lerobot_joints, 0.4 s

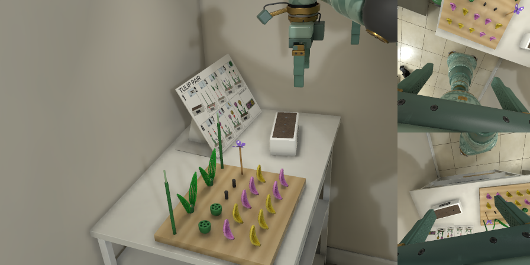R joints 126 56 -88 118 -109 135 -163, 332 -243 473, 0 0 -100, 0 100 0, 110. L joints 131 17 -107 83 162 -110 97, 444 62 471, 0 0 -100, 0 -100 0, 110. Torso joints 448. Base. Camera 347 984 817, 33 -82 -47, -94 -32 -10
{"right_j1.pos": 125.8, "right_j2.pos": 55.7, "right_j3.pos": -88.1, "right_j4.pos": 118.5, "right_j5.pos": -109.3, "right_j6.pos": 134.7, "right_j7.pos": -162.7, "right_grip.pos": 100, "left_j1.pos": 130.6, "left_j2.pos": 16.7, "left_j3.pos": -106.9, "left_j4.pos": 83.3, "left_j5.pos": 161.7, "left_j6.pos": -110.2, "left_j7.pos": 96.9, "left_grip.pos": 100, "t1.pos": 447.9, "forward.pos": 0.0, "left.pos": 0.0, "turn_left.pos": 0.0}

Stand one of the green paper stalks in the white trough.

{"right_j1.pos": 125.8, "right_j2.pos": 55.4, "right_j3.pos": -88.1, "right_j4.pos": 118.3, "right_j5.pos": -109.4, "right_j6.pos": 134.8, "right_j7.pos": -162.6, "right_grip.pos": 100, "left_j1.pos": 130.5, "left_j2.pos": 16.9, "left_j3.pos": -106.9, "left_j4.pos": 83.3, "left_j5.pos": 161.7, "left_j6.pos": -110.2, "left_j7.pos": 96.8, "left_grip.pos": 100, "t1.pos": 447.9, "forward.pos": 32.2, "left.pos": 15.0, "turn_left.pos": 10.5}
